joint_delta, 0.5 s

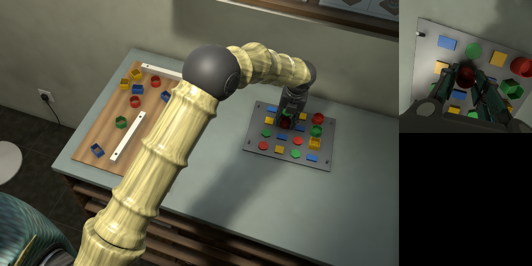R joints 128 13 -21 77 11 -50 -32, 831 -546 45, 0 0 -100, 3 -100 0, 37. Torso joints 601. Base. Camera -14 -488 1091, 54 17 -82, 31 -95 1

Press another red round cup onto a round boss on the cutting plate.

R480507508493502512499491 B500500500
